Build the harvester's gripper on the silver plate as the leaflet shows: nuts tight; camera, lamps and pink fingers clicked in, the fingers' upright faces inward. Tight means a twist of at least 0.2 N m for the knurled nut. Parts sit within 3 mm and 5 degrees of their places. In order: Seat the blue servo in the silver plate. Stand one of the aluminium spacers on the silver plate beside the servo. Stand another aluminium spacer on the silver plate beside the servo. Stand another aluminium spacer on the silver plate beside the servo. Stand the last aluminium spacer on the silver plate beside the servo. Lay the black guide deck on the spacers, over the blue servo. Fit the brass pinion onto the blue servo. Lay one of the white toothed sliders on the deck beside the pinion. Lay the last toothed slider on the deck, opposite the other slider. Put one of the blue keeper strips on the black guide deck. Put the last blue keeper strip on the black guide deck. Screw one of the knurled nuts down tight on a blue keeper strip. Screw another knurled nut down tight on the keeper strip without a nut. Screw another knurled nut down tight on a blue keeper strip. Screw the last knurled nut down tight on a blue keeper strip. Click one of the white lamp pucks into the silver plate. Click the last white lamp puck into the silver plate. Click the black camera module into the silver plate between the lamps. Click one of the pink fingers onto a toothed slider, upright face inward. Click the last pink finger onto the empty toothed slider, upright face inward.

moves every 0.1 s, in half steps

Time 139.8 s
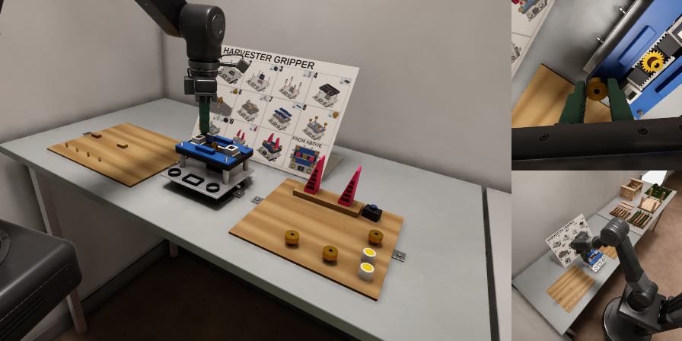C529 R476577437500600500511500401025e432455386

R498500499500612500500
R498500499500612500500
R498498499500612500500
R498498499500612500500
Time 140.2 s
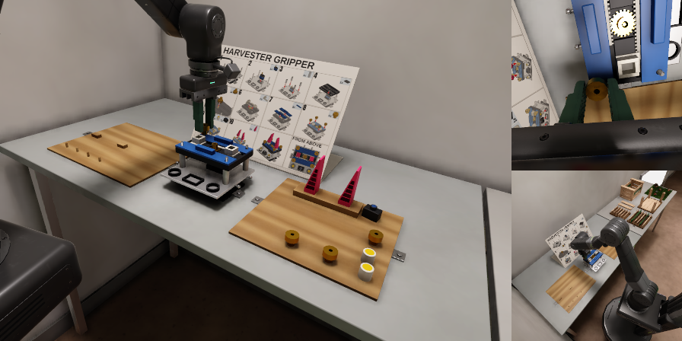C529 R476577437500600500434500425025e432455386

R498498499500612500500
R498498499500612500500
R498498499500612500500
R498498499500604500510
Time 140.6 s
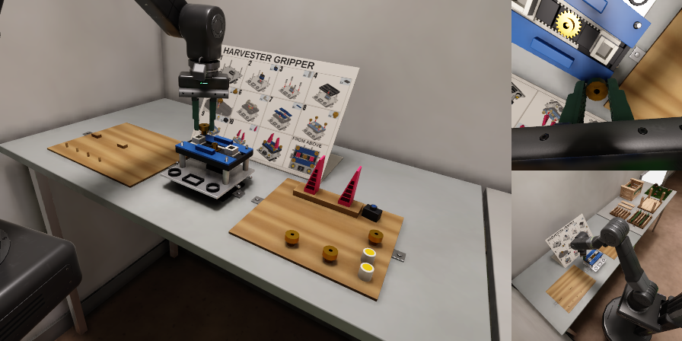C529 R476577437500600500400500498025e432455386

R498498499500564500509
R498498499500524500500
hold
R499498498500492500500
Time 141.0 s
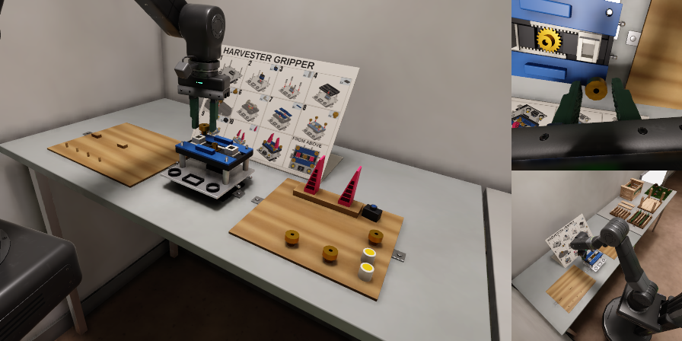C529 R476577437500600500404500528034e432455386

R499498498500452500500
R499500498500412500500
R499500498500392500500
R499498498500388500500
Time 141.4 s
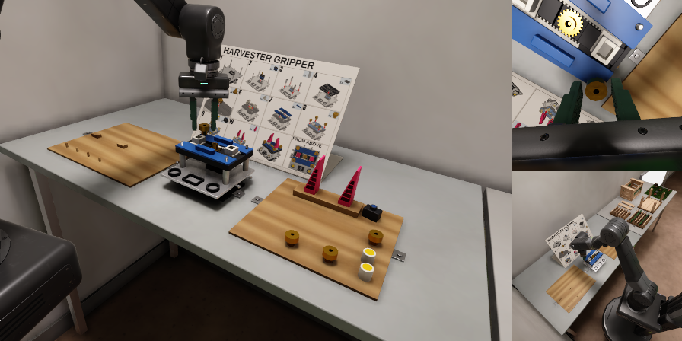C529 R476577437500600500403500474034e432455386

R498498499500388500500
R498498499500388500500
R501500498500388500500
R501498498500388500500
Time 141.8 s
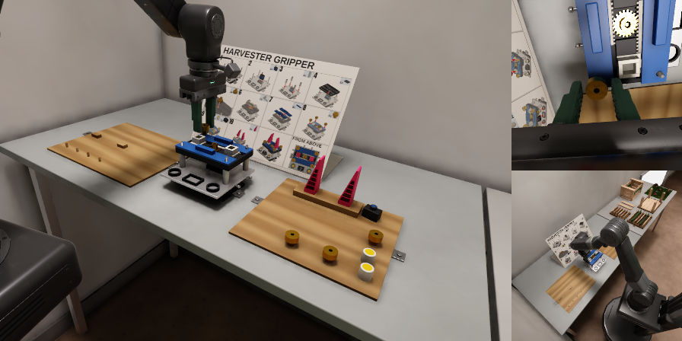C529 R476577437500600500455500411034e432455386

R499498498500388500500
R498498499500388500500
R498500499500388500500
R499500498500388500500
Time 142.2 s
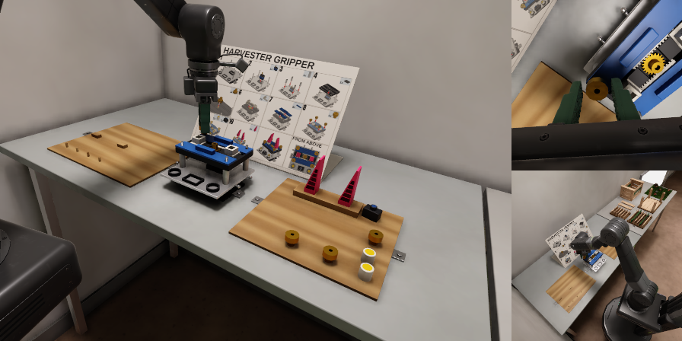C529 R476577437500600500535500406034e432455386

R499498498500388500500
R499498498500388500500
R498498499500388500500
R498498499500388500500
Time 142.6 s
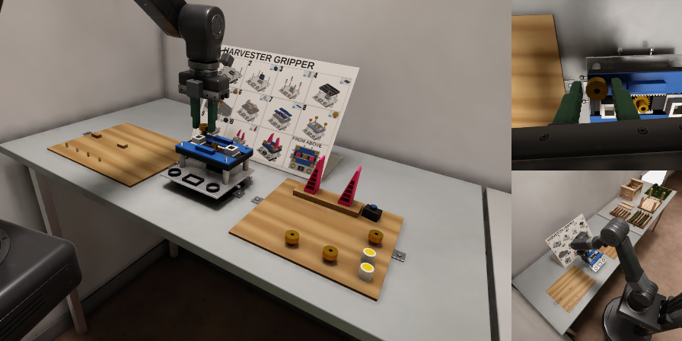C529 R476577437500600501593500463034e432455386

R498498499500388500500
R499498498498388499500
R501500498500388500500
R501500498500388500500
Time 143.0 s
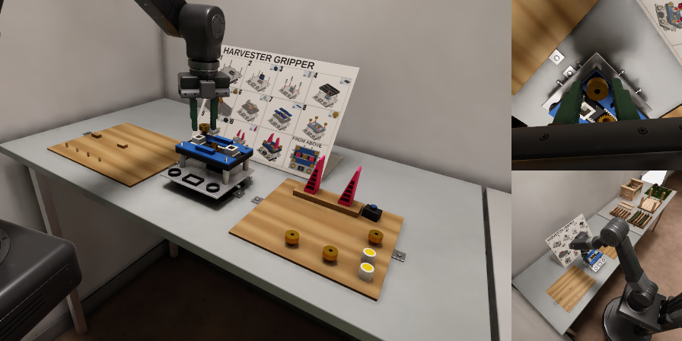C529 R476577437500600500590500544034e432455386

R499498498501388498500
R496498499501388498500
R498498499500388500500
R501498498500388500500
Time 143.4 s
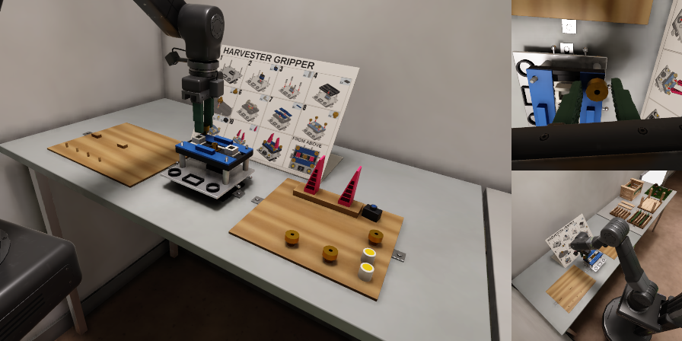C529 R476577437500600500527500596034e432455386

R501498498500388500500
R499498498500388500500
R498500499500388500500
R498500499500394500466
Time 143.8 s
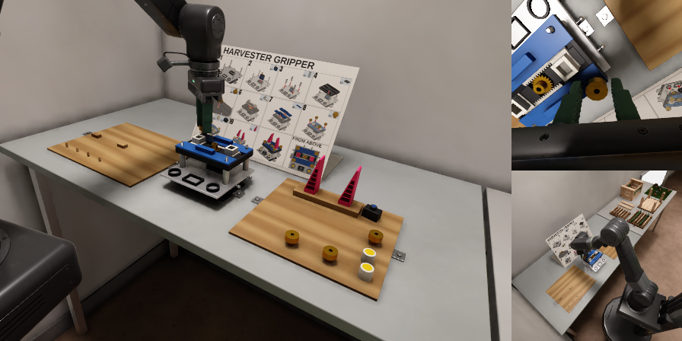C529 R476577437500600500447500585034e432455386

R498498499500432500500
R499498498500472500500
hold
hold
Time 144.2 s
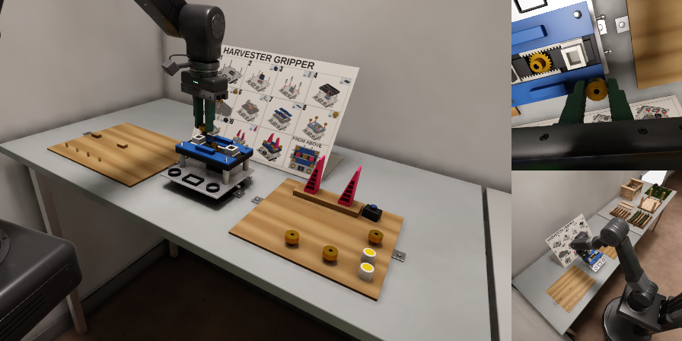C529 R476577437500600500423500564024e432455386

hold
hold
hold
R498498499500546500500
R498498499500592500500
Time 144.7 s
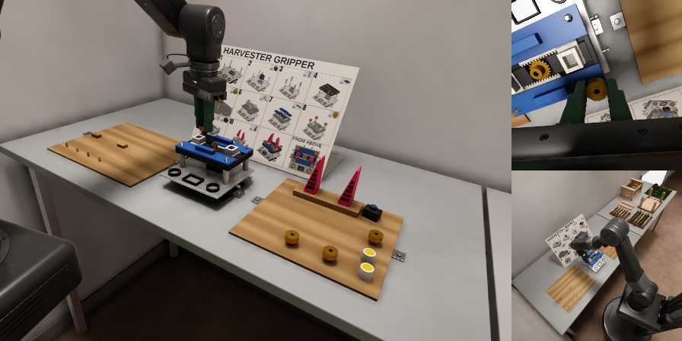C529 R476577437500600500440500580024e432455386

R498498499500612500500
R498498499500612500500
R498498499501612498500
R498498499501612498500
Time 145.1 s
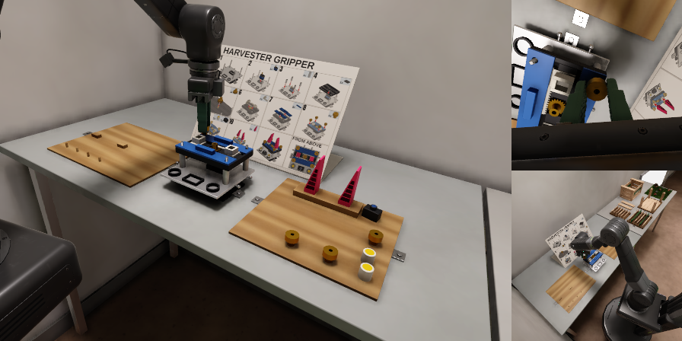C529 R476577437500600500519500598024e432455386

R499498498500612500500
R499498498500614500500
R499498498500614500500
R498498499500612500500
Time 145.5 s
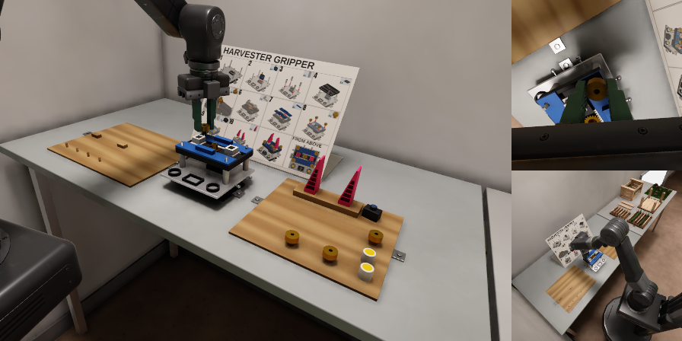C529 R476577437500600500586500552023e432455386

R498498499500612500500
R498498499501612498500
R499498498501612498500
R499498498500612500500
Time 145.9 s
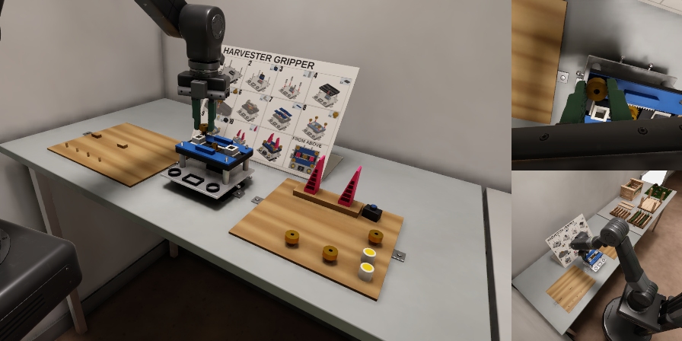C529 R476577437500600500596500471024e432455386

R499498498500614500500
R499498498501614498500
R498498499500612500500
R498498499500612500500
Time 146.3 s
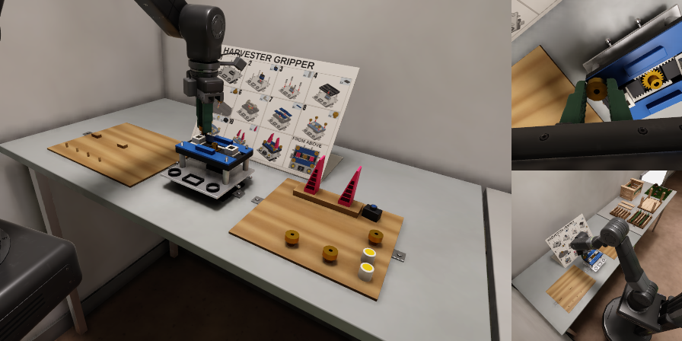C529 R476577437500600500543500410024e432455386

R498498499500612500500
R498498499500612500500
R498498499500614500500
R498498499500614500500
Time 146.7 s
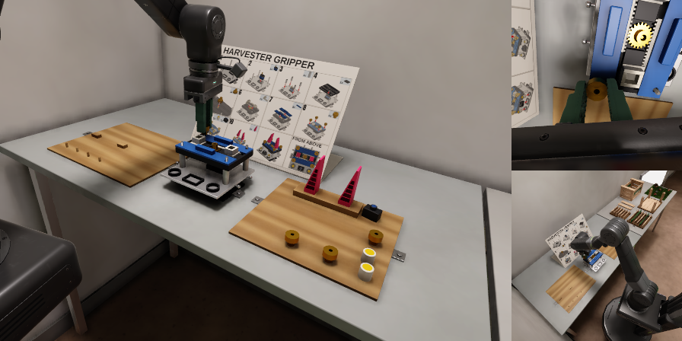C529 R476577437500600500461500408023e432455386

R498496499500612500500
R498496499501612498500
R498496499501612498500
R498496499500612500500
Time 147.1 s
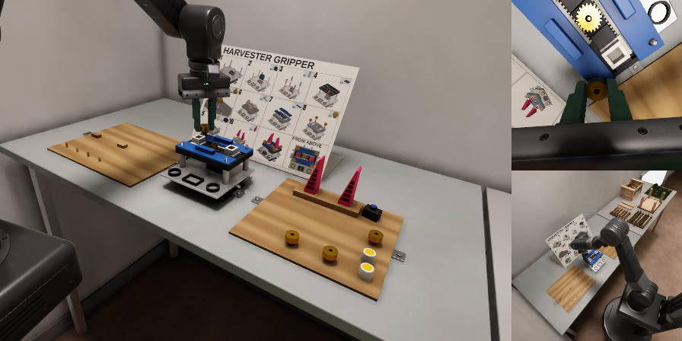C529 R476577437500600500406500467023e432455386

R498496499500612500500
R498496499501606498511
R498496499501568498500
hold
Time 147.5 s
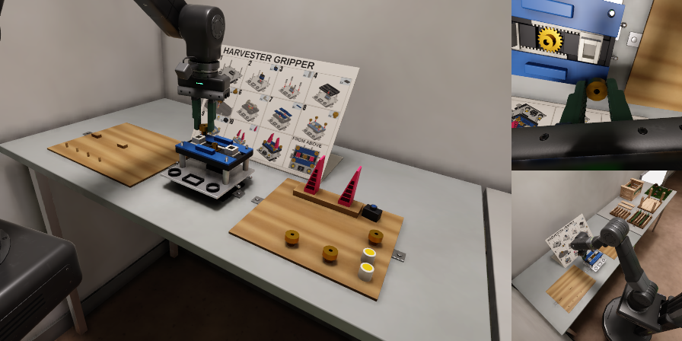C529 R476577437500600500404500527027e432455386

hold
R499498498500500500500
hold
R499500498500492500500
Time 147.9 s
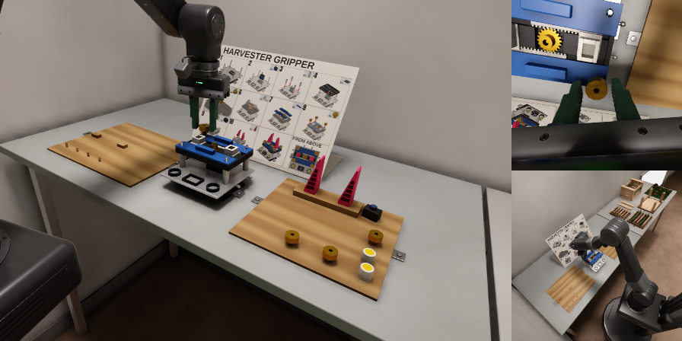C529 R476577437500600500404500527034e432455386

R499500498500452500500
R499498498500412500500
R499498498500392500500
R498498499500388500500
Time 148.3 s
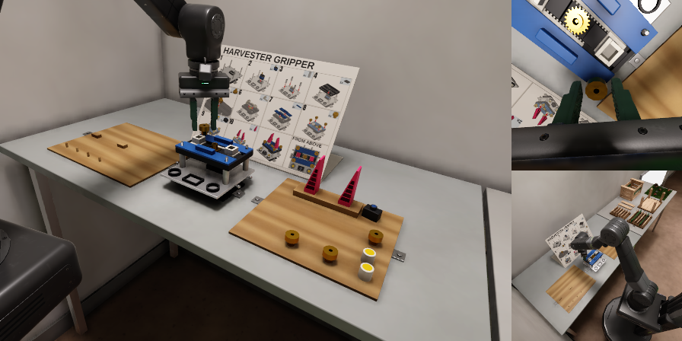C529 R476577437500600500407500464034e432455386

R498498499500388500500
R498498499500388500500
R499500498500388500500
R499500498500388500500
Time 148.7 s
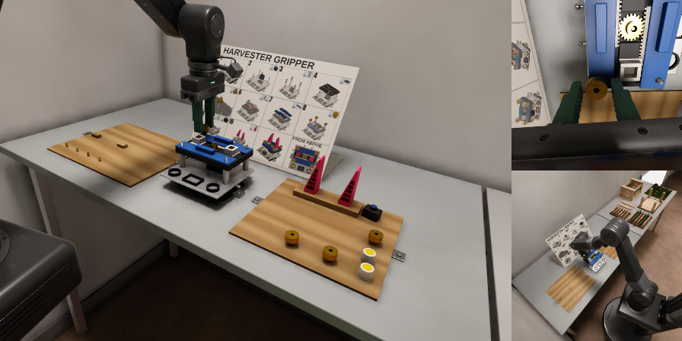C529 R476577437500600500464500407034e432455386

R501498498500388500500
R500498500500388500500
R498498499500388500500
R499498498498388499500
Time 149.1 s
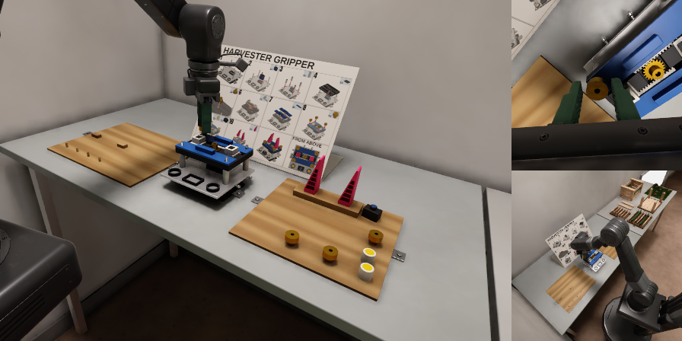C529 R476577437500600500545500411034e432455386

R499498498500388500500
R498500499500388500500
R499500498500388500500
R499498498500388500500
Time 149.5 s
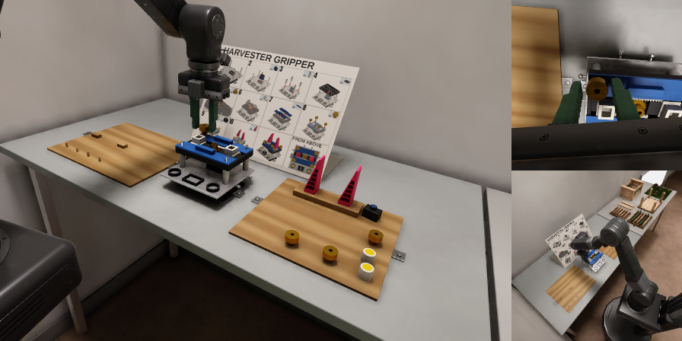C529 R476577437500600500596500474034e432455386

R499498498500388500500
R498498499501388498500
R498498499501388498500
R499498498500388500500
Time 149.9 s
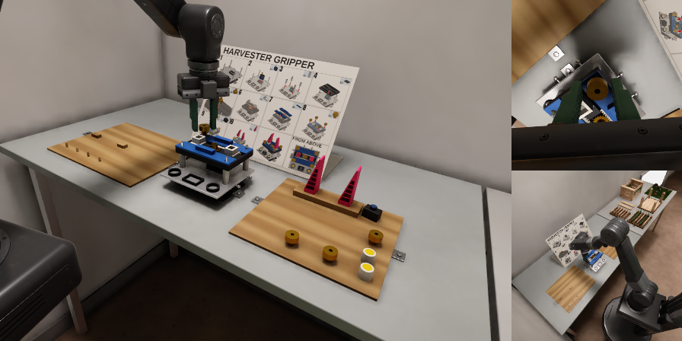C529 R476577437500600501584499554034e432455386

R501498498500388500500
R500500500500388500500
R498500499500388500500
R499498498500388500500
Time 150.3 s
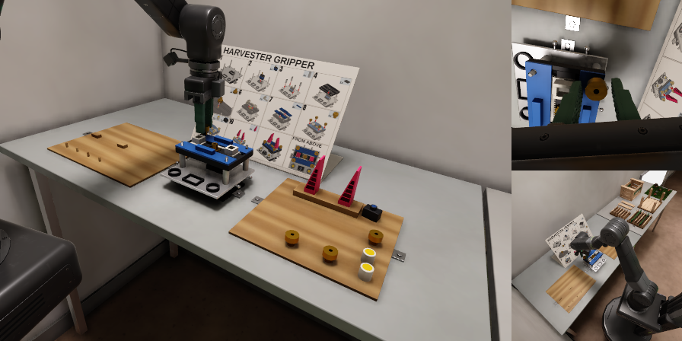C529 R476577437500600500517500599034e432455386

R499498498501388498500
R499498498501388498500
R498498499500388500500
R498498499500396500466
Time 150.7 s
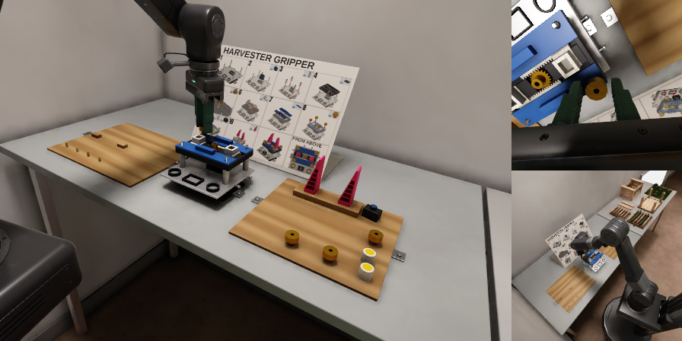C529 R476577437500600500439500579034e432455386

R499500498500432500500
R499498498500472500500
hold
hold
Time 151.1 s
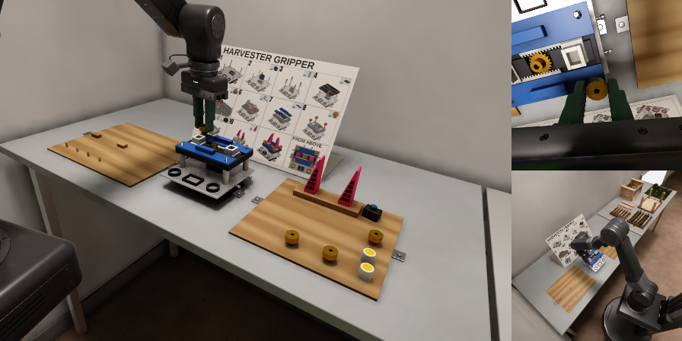C529 R476577437500600500423500564025e432455386

hold
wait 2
R498498499500546500500
R498498499500592500500
R498498499500610500500
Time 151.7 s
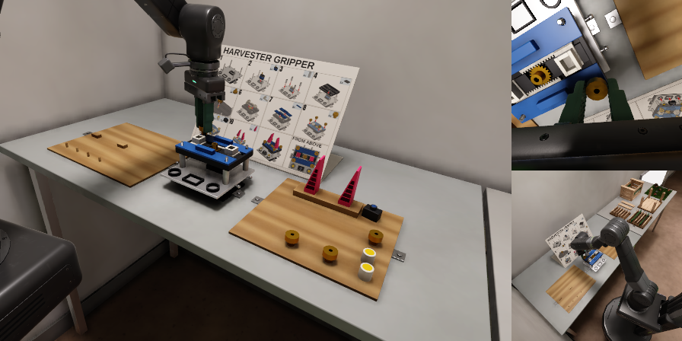C529 R476577437500600500449500586025e432455386

R498498499500612500500
R498498499500612500500
R498498499500612500500
R499498498500612500500
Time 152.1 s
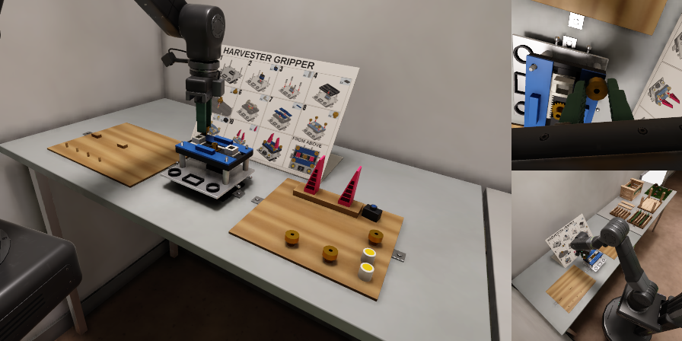C529 R476577437500600500529500596025e432455386

R499498498500614500500
R499498498500614500500
R499498498500612500500
R499498498500612500500
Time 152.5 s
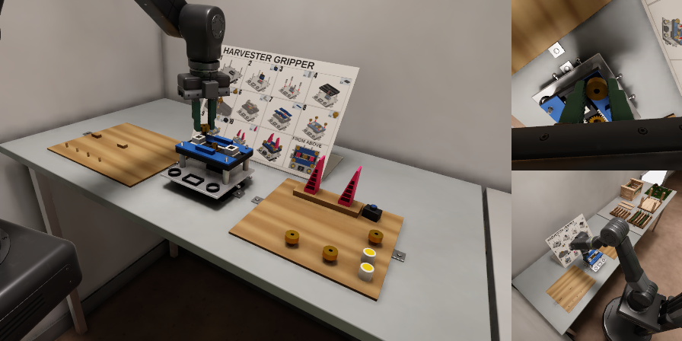C529 R476577437500600500590500543025e432455386

R499498498500612500500
R499498498500612500500
R499498498500612500500
R499498498500614500500
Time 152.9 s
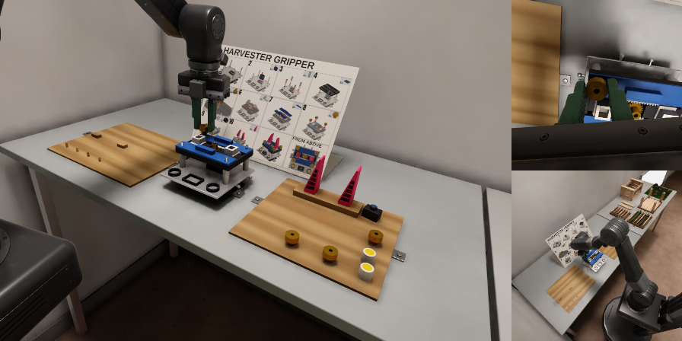C529 R476577437500600500592500462025e432455386

R499498498500614500500
R498498499500612500500
R498498499500612500500
R498498499500612500500
